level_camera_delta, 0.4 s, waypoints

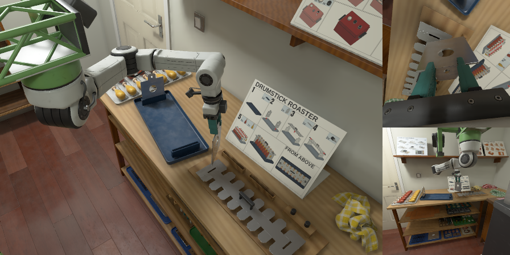R 90 774 829, 14 99 -4, 31 0 95, 40. Base. Camera 1905, 0 68 73, 100 0 0

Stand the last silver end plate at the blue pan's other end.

R440503541502553499492
